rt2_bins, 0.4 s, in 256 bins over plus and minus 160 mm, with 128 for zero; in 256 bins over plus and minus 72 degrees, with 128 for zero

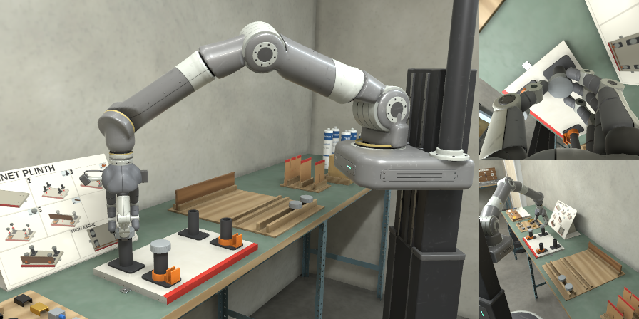R 752 70 122, 0 -2 -100, 22 -98 2, 43, tips 0 -31 176, 30 21 176, 0 35 179, -30 21 176. Base. Camera 512 1193 535, -5 -98 -20, -100 5 1

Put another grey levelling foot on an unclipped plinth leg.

0 129 127 128 128 128 41 208 128 128 128 128 128 128 128 128 128 128 128 128 128 128 128
